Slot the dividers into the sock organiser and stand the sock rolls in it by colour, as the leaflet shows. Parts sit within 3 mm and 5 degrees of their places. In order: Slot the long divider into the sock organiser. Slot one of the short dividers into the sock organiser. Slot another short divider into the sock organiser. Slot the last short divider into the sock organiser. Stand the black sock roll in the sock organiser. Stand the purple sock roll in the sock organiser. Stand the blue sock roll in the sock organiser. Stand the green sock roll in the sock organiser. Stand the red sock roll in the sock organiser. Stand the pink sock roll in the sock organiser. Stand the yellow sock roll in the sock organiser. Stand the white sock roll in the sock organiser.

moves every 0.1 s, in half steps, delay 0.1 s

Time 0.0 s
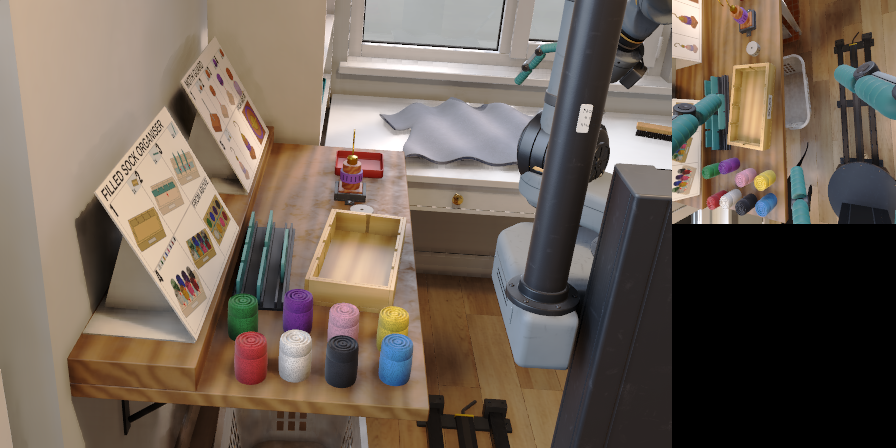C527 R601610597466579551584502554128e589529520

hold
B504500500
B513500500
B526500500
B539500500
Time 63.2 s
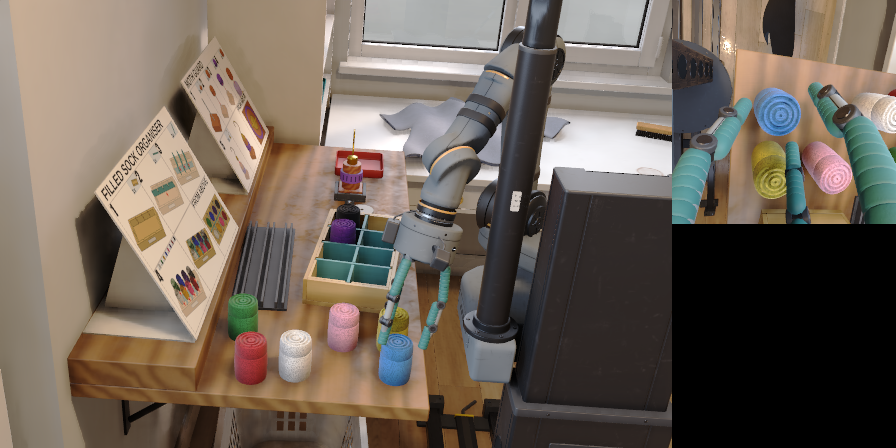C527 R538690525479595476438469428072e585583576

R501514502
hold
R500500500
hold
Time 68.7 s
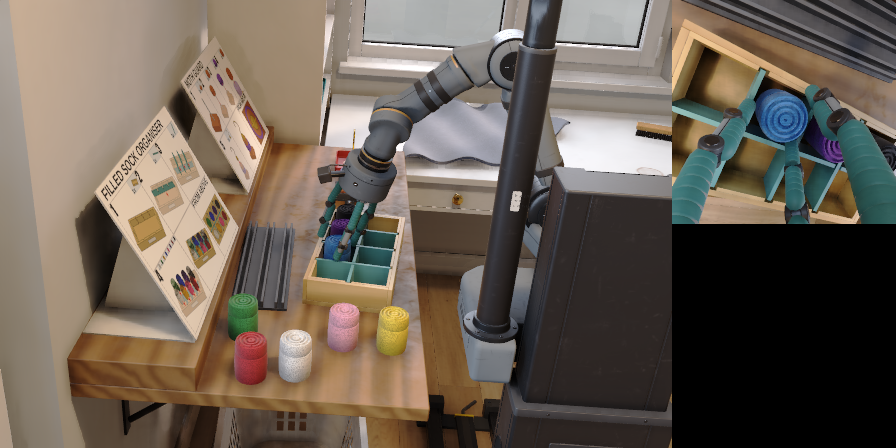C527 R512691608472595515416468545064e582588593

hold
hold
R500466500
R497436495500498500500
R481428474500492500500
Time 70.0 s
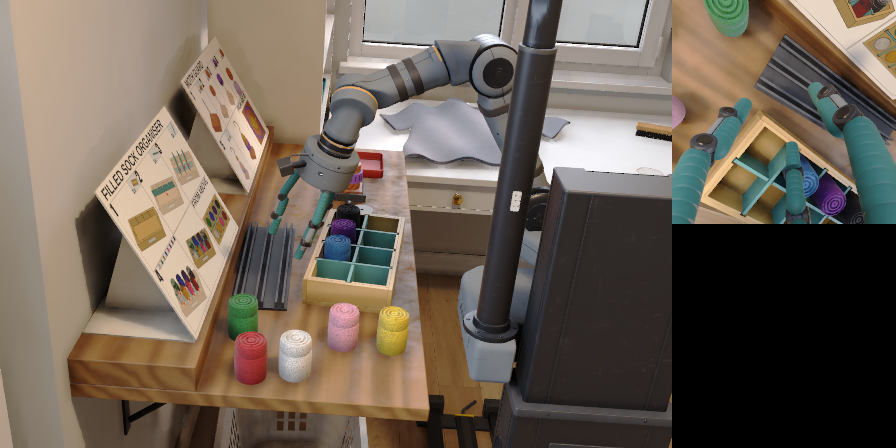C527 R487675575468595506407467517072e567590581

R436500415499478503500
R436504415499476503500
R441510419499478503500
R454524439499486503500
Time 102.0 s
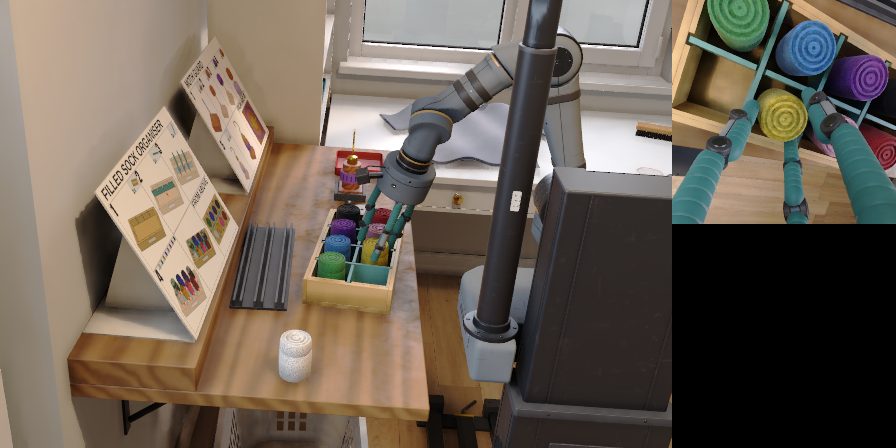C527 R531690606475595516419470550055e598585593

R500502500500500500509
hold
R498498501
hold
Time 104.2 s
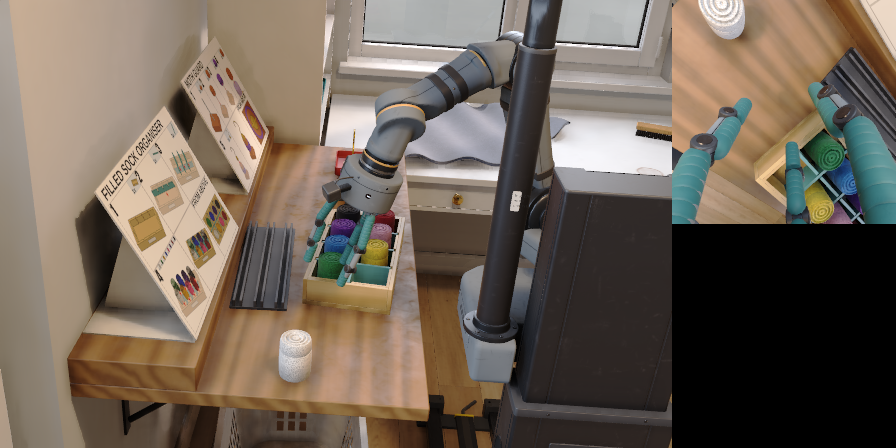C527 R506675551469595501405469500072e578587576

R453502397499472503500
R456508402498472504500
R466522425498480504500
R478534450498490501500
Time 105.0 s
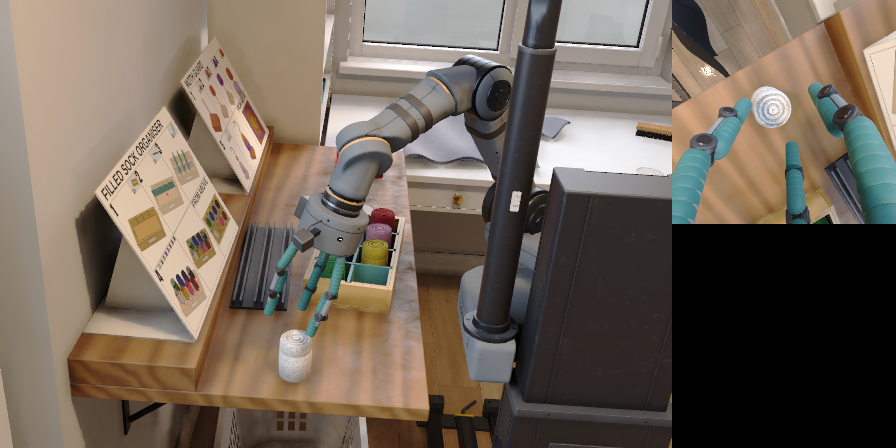C527 R495680524469595493407468479072e564593563

R500504500
R503522498
R505538497
R503544498
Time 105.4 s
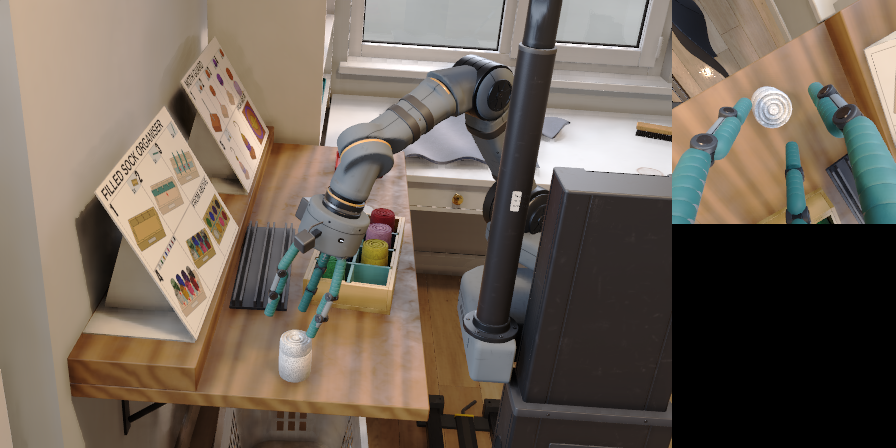C527 R495683524469595493408468479072e563594562

R502542499
R502534499
R501524502501500502477
R501514502
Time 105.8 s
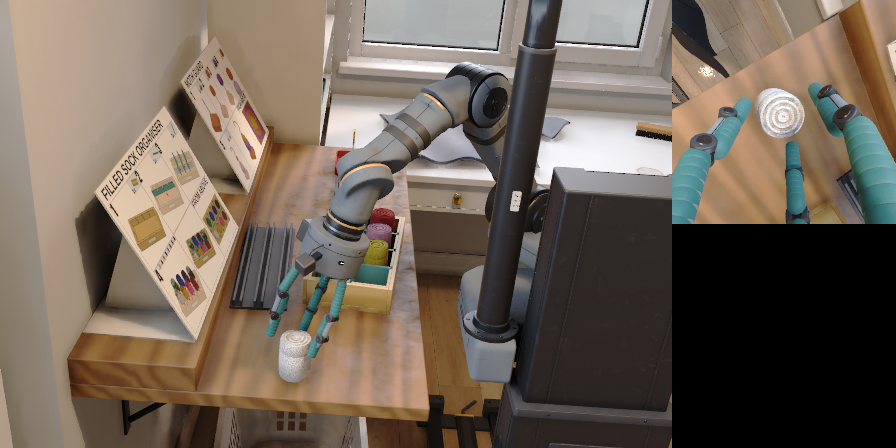C527 R496692524469595493408468479072e562596561

hold
hold
hold
hold
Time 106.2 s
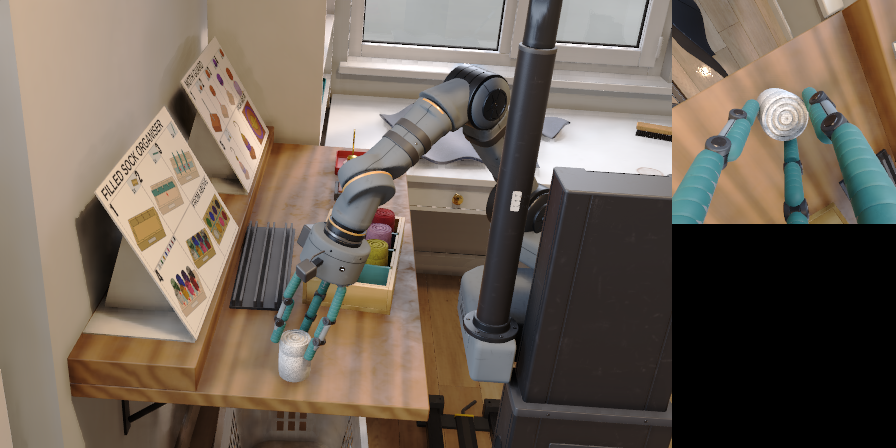C527 R496693524468595493408468479054e562596561

hold
R499468498
R500436500500500500504
R503412505
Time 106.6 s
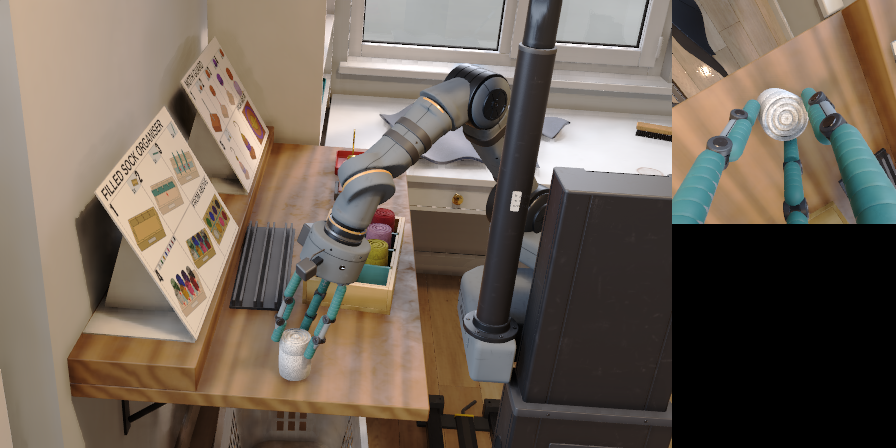C527 R496690524468595493408467479054e562595561

R506406513
R516416532500508500500
R527432556500516500500
R541460578500522500500
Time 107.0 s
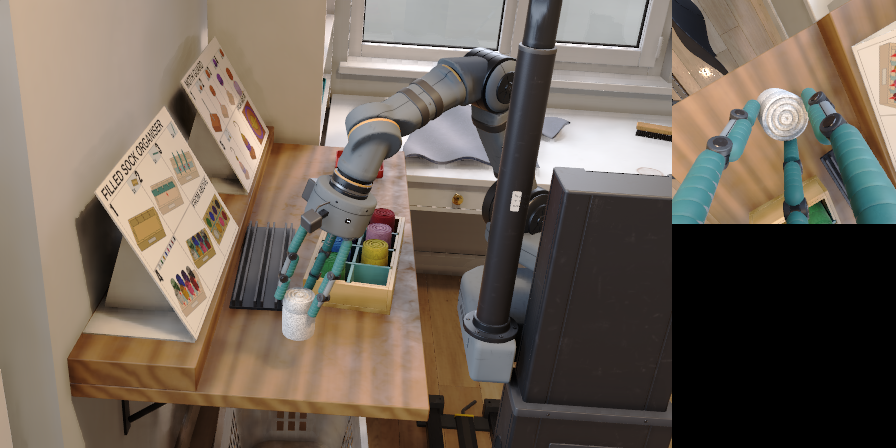C527 R497671527468594493408467481054e568590566

R546484590501526497500
R548496593501528497500
R548500593501528497500
R551502593502526499500
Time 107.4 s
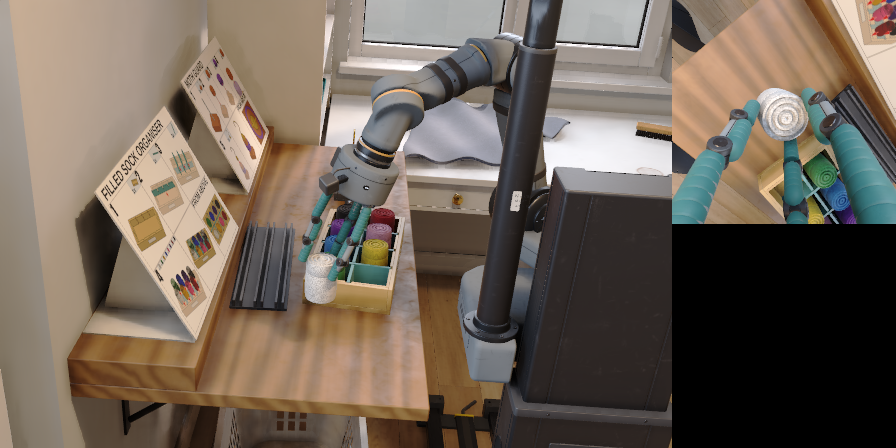C527 R506666545467594499406467498054e581585577

R551500593502526499500
R548500593502526499500
R548500593501526497500
R547500591501526497500
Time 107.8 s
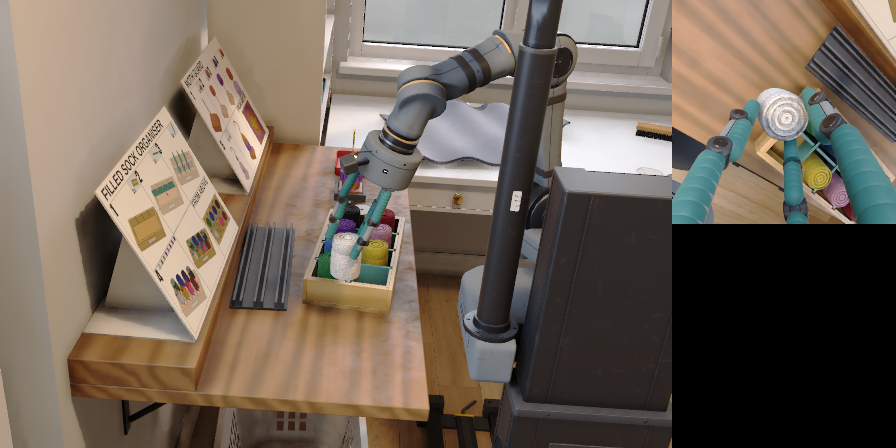C527 R518666568468594506407467519054e597583587

R546504587500524500500
R537516569502518499500
R525524546502510499500
R510516522
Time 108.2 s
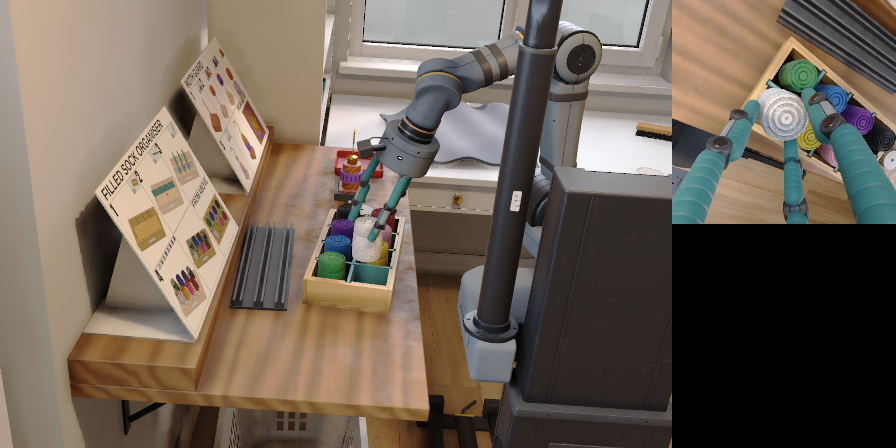C527 R527668585469595511411468533054e606583590

R503506508500502500500
hold
hold
hold
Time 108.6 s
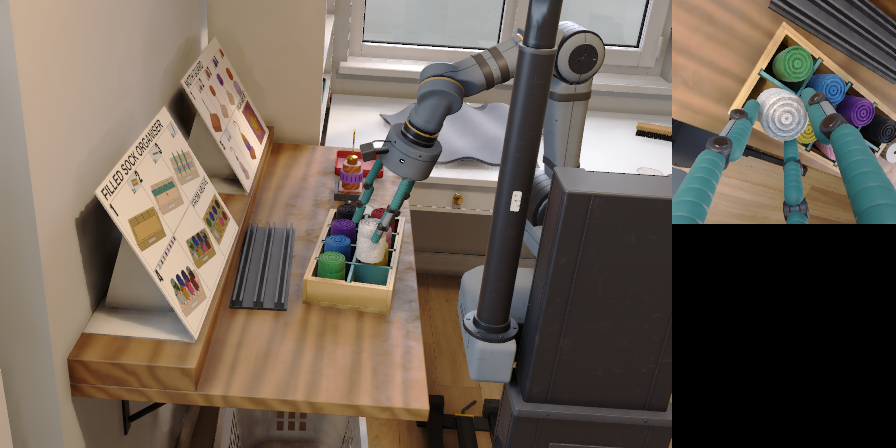C527 R528670587470595511412468534054e606583590

hold
R503524498
R506552498
R504568500
R503568498499500498500
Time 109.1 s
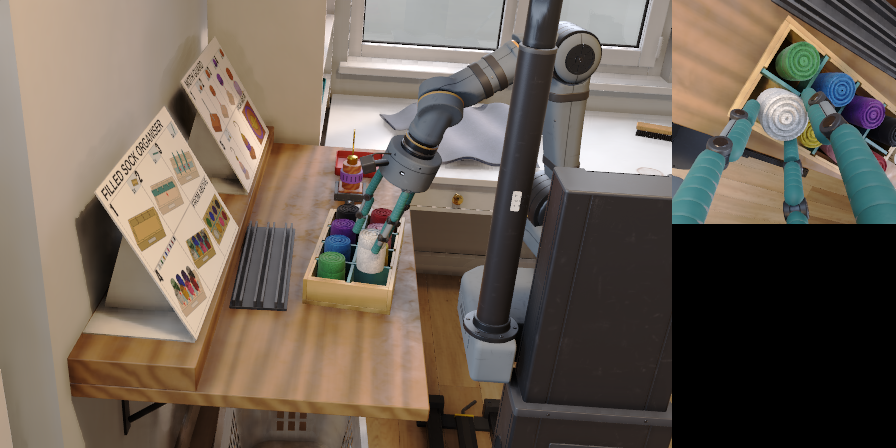C527 R528679587470595512412467534054e603583590

R502556499
R500542500
R502532499
R502524499
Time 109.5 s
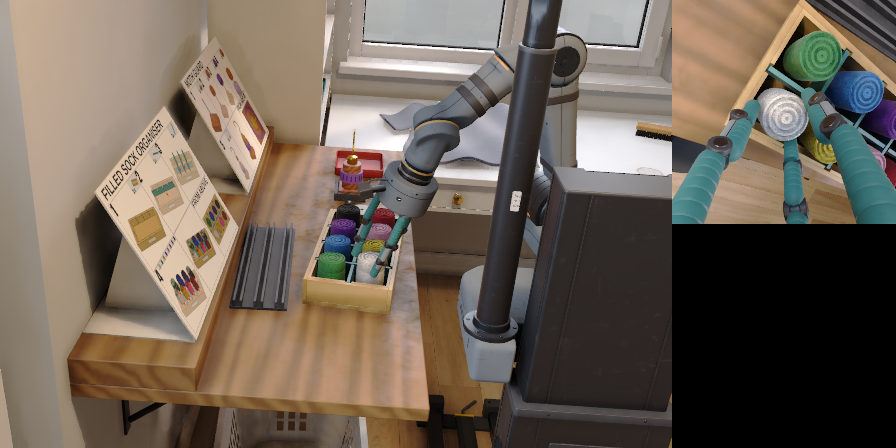C527 R529689587470595511412468534054e597584588

R502512499
R500504500500500500510
R498502501
hold
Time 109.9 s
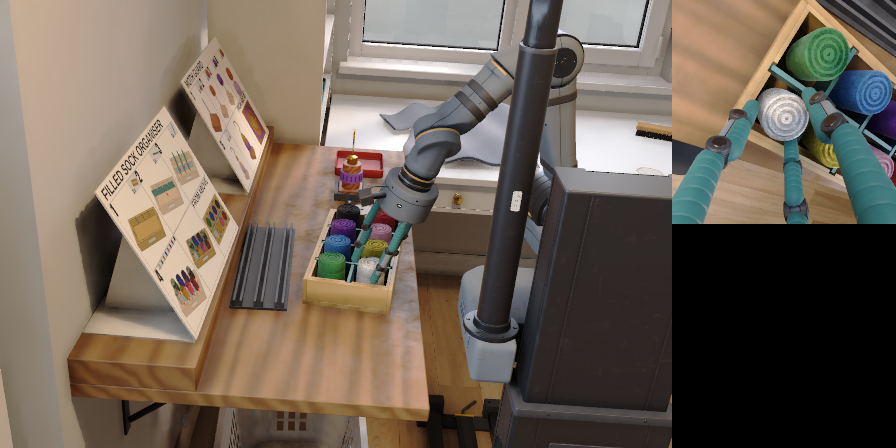C527 R529691587470595512412468534061e597585588

hold
hold
R500466500
R500434504
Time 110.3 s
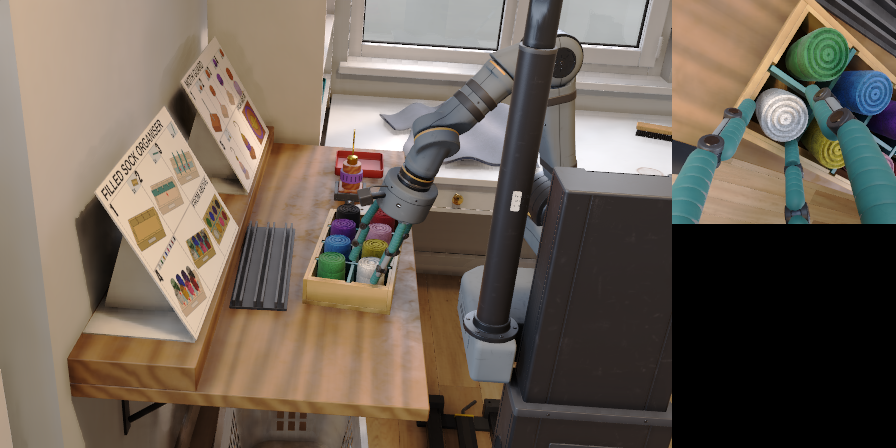C527 R528688587470595511412468534064e598584589

R504414517
R506410532502500499540
R507412548502500499540
R508420557500500500540
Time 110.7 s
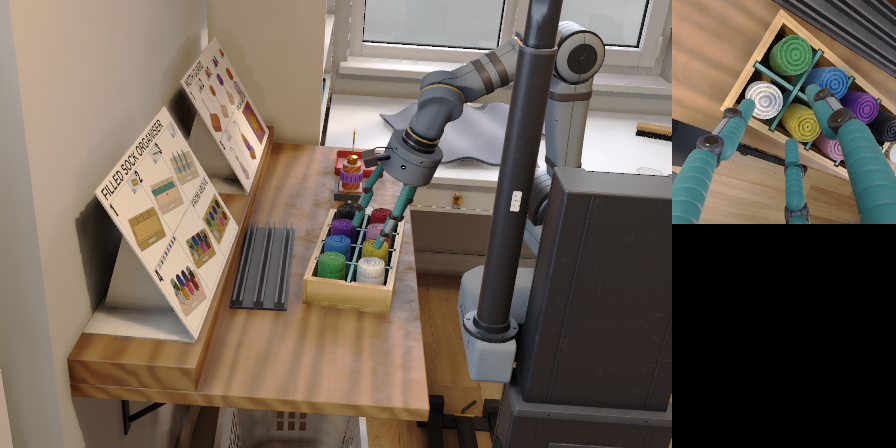C527 R529671591470595511411468534067e606583590

R510434553500500500540
R508450542502502499540
R502474522502502499540
R500492507502500499533
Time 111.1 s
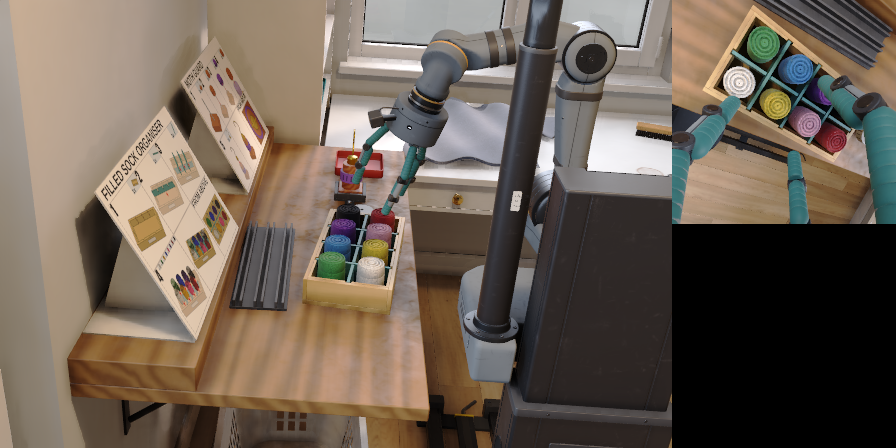C527 R531658601470595511412468534104e612583591

hold
hold
hold
hold
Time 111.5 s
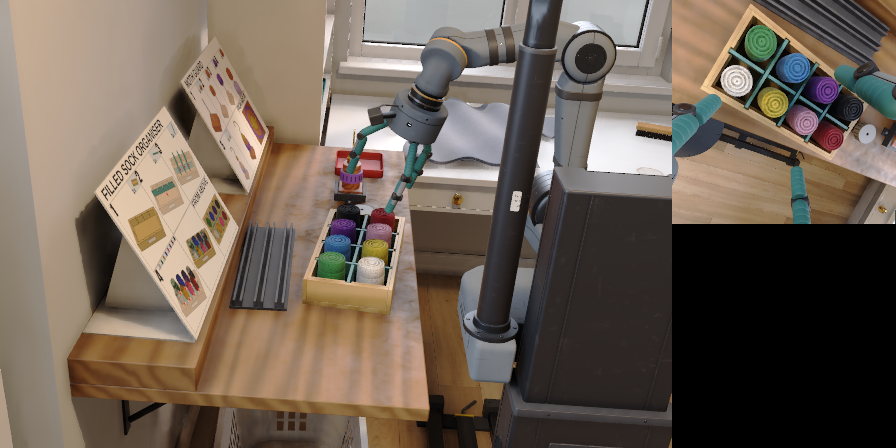C527 R531658601470595511411468534128e612583591

hold
hold
hold
hold
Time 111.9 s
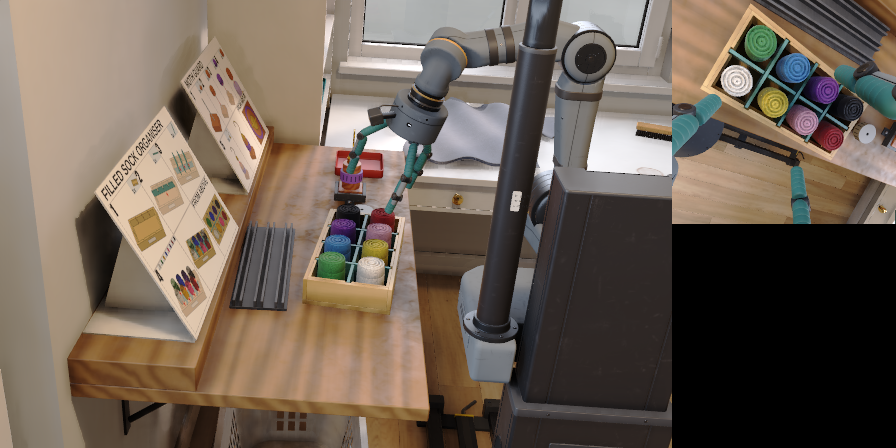C527 R531658601470595512411468534128e612583591

hold
hold
hold
hold
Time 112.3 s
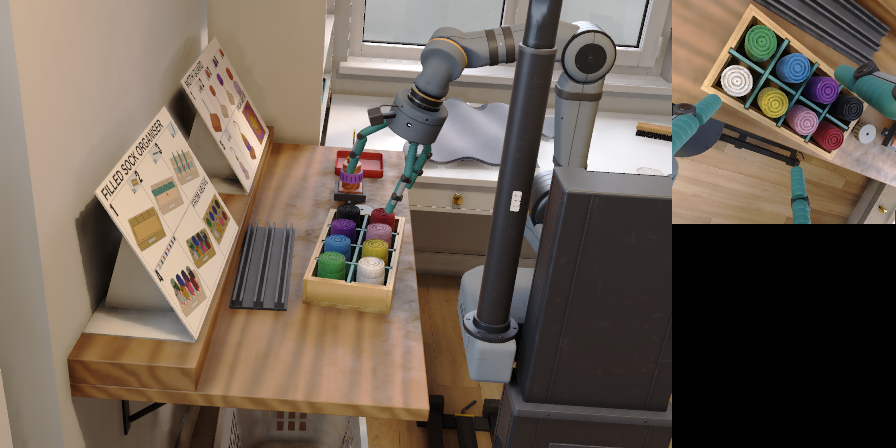C527 R531658601470595512411468534128e612583591

done
